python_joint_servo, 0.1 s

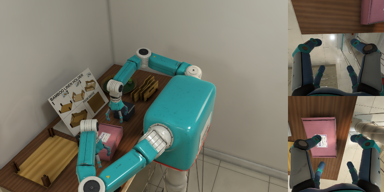R joints 98 25 -81 97 97 -82 -53, 384 11 233, 3 -1 -100, -81 58 -3, 90, tips 0 -52 123, 52 0 123, 0 51 123, -52 0 123. L joints 34 85 -19 137 -79 96 16, 296 334 259, 0 -8 -100, 72 -69 6, 90, tips 0 52 123, 51 0 123, 0 -52 123, -51 0 123. Torso joints 537. Base. Camera -299 986 1261, 37 -71 -60, -89 -45 -2
right.servo_j([1.714, 0.429, -1.421, 1.690, 1.688, -1.432, -0.932])
right.gripper.move(0.090)
right.move_thumb(0.000, -0.052, 0.123)
right.move_index(0.052, 0.000, 0.123)
right.move_middle(0.000, 0.051, 0.123)
right.move_ring(-0.052, 0.000, 0.123)
left.servo_j([0.597, 1.481, -0.326, 2.389, -1.381, 1.682, 0.288])
left.gripper.move(0.090)
left.move_thumb(0.000, 0.052, 0.123)
left.move_index(0.051, 0.000, 0.123)
left.move_middle(0.000, -0.052, 0.123)
left.move_ring(-0.051, 0.000, 0.123)
torso.move(0.537)
base.move(0.000, 0.000, 0.000)

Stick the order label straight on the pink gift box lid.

finish()
